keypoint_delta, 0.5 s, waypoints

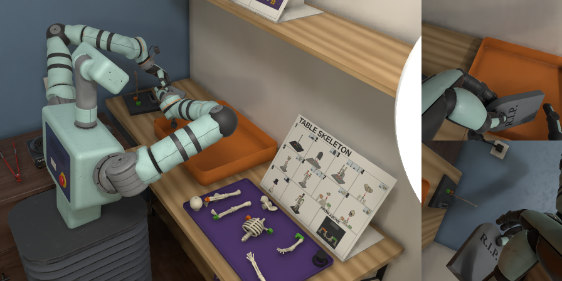R -133 814 1470, 40 35 85, -87 -14 47, 81, tips 13 -21 98, 17 99 98, 3 99 100. L -151 802 1493, 44 67 -59, -34 -48 -81, 7, tips 13 -28 104, 18 -47 105, 4 -48 106. Base. Camera 1059, 1 57 82, 100 -2 0

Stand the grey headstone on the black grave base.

R489476451491513498502505496t500500500i500500500m500500499 L500494502499510510495502500t502481492i499514494m500508497 B500500500
